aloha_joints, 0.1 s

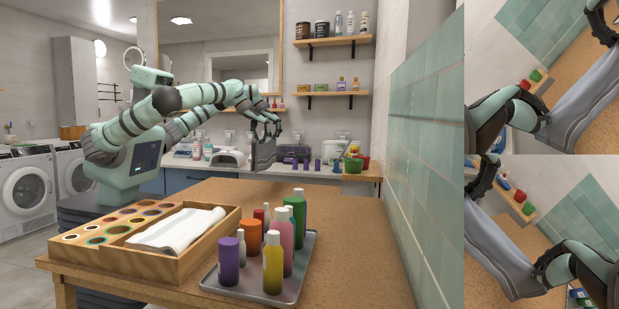R joints 130 35 -81 77 -130 102 -139, 598 30 202, 0 0 -100, 100 -4 0, 1, tips 14 34 103, 18 48 105, 5 46 105. L joints 137 73 -101 96 116 -78 71, 607 207 204, 0 0 -100, -100 5 0, 1, tips 13 -35 103, 18 -49 105, 4 -47 104. Torso joints 145. Base. Camera 881 -1078 307, -33 94 -14, 94 33 0
[2.392, 1.272, -1.771, 1.668, 2.028, -1.359, 1.239, 0.01, 0.013, -0.035, 0.103, 0.018, -0.049, 0.105, 0.004, -0.047, 0.104, 2.274, 0.618, -1.413, 1.341, -2.266, 1.778, -2.421, 0.01, 0.014, 0.034, 0.103, 0.018, 0.048, 0.105, 0.005, 0.046, 0.105, 0.145, 0.000, 0.000, 0.000]

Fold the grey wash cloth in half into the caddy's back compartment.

[2.391, 1.272, -1.771, 1.667, 2.028, -1.359, 1.238, 0.00, 0.017, -0.064, 0.086, 0.016, -0.026, 0.094, 0.004, -0.037, 0.099, 2.273, 0.620, -1.413, 1.342, -2.265, 1.778, -2.423, 0.00, 0.017, 0.064, 0.086, 0.016, 0.026, 0.094, 0.004, 0.037, 0.100, 0.145, 0.000, 0.000, 0.000]
